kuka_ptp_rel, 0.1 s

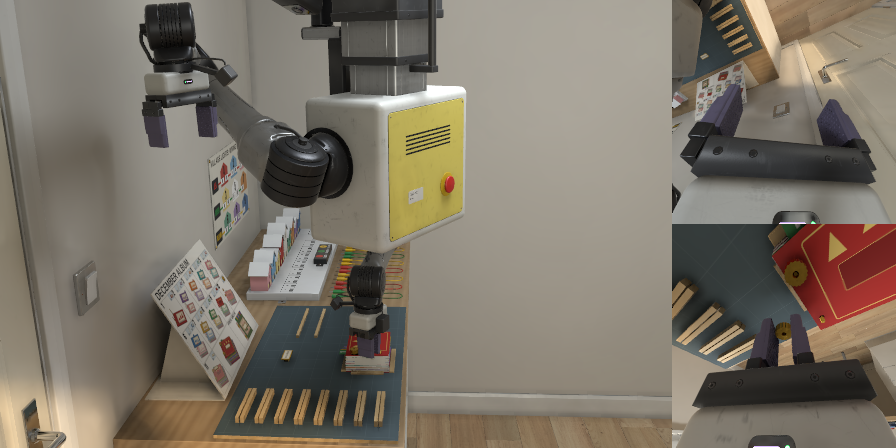R joints 44 31 -121 127 25 -80 -74, 147 -112 84, 0 0 -100, 13 -99 0, 19. L joints 113 -12 46 137 36 101 40, 140 391 671, -3 -1 -100, -1 100 -1, 94. Torso joints 652. Base. Camera -829 1178 855, 61 -74 -27, -78 -63 -3

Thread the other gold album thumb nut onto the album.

R: PTP_REL {A1 2.39, A2 -0.33, A3 -2.78, A4 0.94, A5 -0.09, A6 1.13, A7 -8.94}
R: GRIP(0.0)
